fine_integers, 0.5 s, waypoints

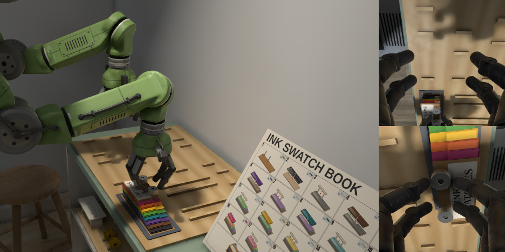R 386 -181 814, 1 8 -100, -100 8 0, 27, tips 18 -22 146, 18 22 146, -18 22 146, -18 -21 146. L 396 64 903, 0 0 -100, 100 0 0, 69, tips 18 42 147, 18 -42 147, -18 -42 147, -18 42 147. Base. Camera -11 -1059 1368, 46 80 -38, 88 -48 5
38634,-18127,81415,-20904,22646,796,2721,1813,-2157,14606,1842,2164,14642,-1842,2203,14648,-1842,-2119,14605,39604,6383,90251,-22190,-22224,-4,6883,1826,4246,14661,1842,-4237,14651,-1842,-4209,14657,-1842,4182,14654,0,0,0

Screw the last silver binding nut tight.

36921,-19049,81445,-30050,8500,1167,2731,1812,-2210,14656,1842,2167,14689,-1842,2211,14644,-1842,-2126,14600,39596,6357,90263,-22191,-22225,-11,6942,1827,4262,14661,1842,-4240,14653,-1842,-4293,14656,-1842,4215,14656,5,2,0
